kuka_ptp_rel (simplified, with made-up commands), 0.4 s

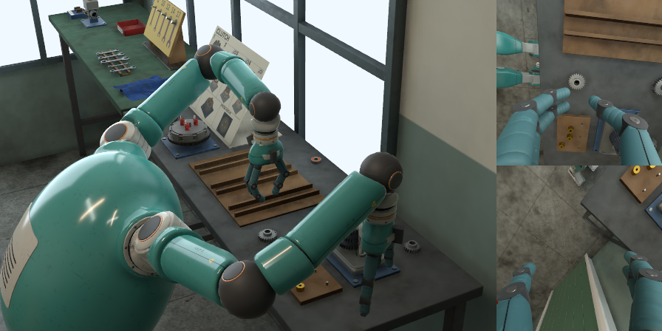R joints 156 108 -98 93 107 -113 -31, 430 -475 225, 1 1 -100, 65 76 1, 126, tips 0 -75 146, 12 74 147, -12 74 147. L joints 144 57 -86 114 -64 85 95, 409 47 133, 0 0 -100, 99 14 0, 27, tips 0 23 146, 12 -22 147, -12 -22 147. Torso joints 328. Base. Camera -108 -1412 1070, 27 83 -49, 94 -33 -4

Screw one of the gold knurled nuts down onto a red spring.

L: PTP_REL {A1 0.99, A2 -16.55, A3 -0.98, A4 -12.85, A5 -0.92, A6 -1.79, A7 7.91}
L: GRIP(27.3)
